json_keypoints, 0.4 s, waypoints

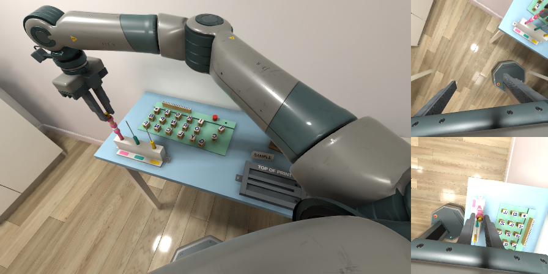R 626 148 216, 0 0 -100, 79 -62 0, 24. L 424 458 389, 0 0 -100, 0 -100 0, 128. Base. Camera 126 -22 632, 56 -21 -80, -35 -94 0
{"right": {"points": [626.2, 147.9, 335.9, 608.8, 161.7, 215.9, 643.7, 134.5, 215.8]}, "left": {"points": [424.0, 458.1, 509.1, 424.0, 384.0, 389.1, 423.8, 532.0, 389.1]}, "base": [0.0, 0.0, 0.000]}

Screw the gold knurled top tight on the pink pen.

{"right": {"points": [626.0, 147.8, 335.8, 618.6, 164.0, 215.8, 633.4, 131.6, 215.8]}, "left": {"points": [423.9, 458.1, 509.1, 423.9, 384.1, 389.1, 423.8, 532.1, 389.1]}, "base": [0.0, 0.1, 0.000]}
